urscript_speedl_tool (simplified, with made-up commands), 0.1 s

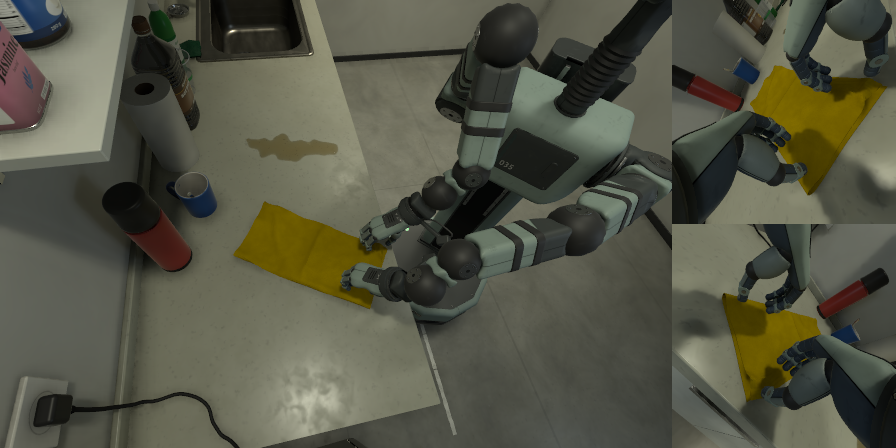R 155 710 348, -2 100 0, -97 -1 -23, 35, tips 13 16 104, 18 64 105, 4 64 105, -10 64 102. L 111 708 243, -1 100 -1, 87 1 -50, 36, tips 13 -15 104, 17 -63 105, 3 -64 105, -11 -64 102. Camera 755, 6 87 49, 100 -7 0

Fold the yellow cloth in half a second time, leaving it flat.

right: speedl(in_tool([-0.009, 0.019, 0.089, 0.00, 0.00, 0.00]), a=5)
right: rq_move(143)
right: set_thumb([0.000, 0.000, 0.000])
right: set_index([0.000, 0.000, 0.000])
right: set_middle([0.000, 0.000, 0.000])
right: set_ring([0.000, 0.000, 0.000])
left: speedl(in_tool([-0.003, 0.004, 0.088, 0.00, 0.00, 0.00]), a=5)
left: rq_move(142)
left: set_thumb([0.000, 0.000, 0.000])
left: set_index([0.000, 0.000, 0.000])
left: set_middle([0.000, 0.000, 0.000])
left: set_ring([0.000, 0.000, 0.000])
